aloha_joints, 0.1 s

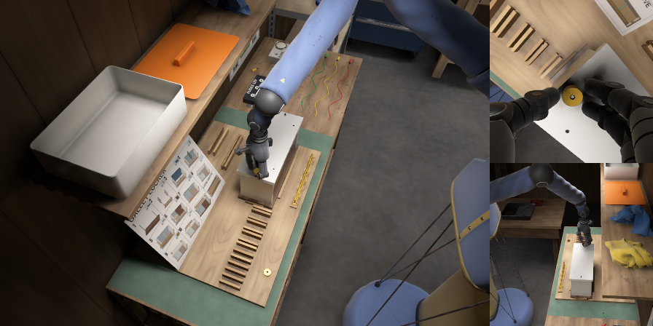R joints 118 20 -144 101 -43 19 -137, 796 -166 234, 0 0 -100, 54 -84 0, 28, tips 0 -26 176, 15 25 178, -15 25 178. Torso joints 899. Base. Camera 660 635 1332, 14 -59 -79, -98 -21 -1
[2.068, 0.345, -2.519, 1.758, -0.748, 0.324, -2.383, 0.18, 0.000, -0.026, 0.176, 0.015, 0.025, 0.178, -0.015, 0.025, 0.178, 0.899, 0.000, 0.000, 0.000]

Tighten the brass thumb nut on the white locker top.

[2.069, 0.347, -2.520, 1.758, -0.747, 0.325, -2.393, 0.19, 0.000, -0.025, 0.177, 0.015, 0.025, 0.178, -0.015, 0.024, 0.178, 0.899, 0.000, 0.000, 0.000]
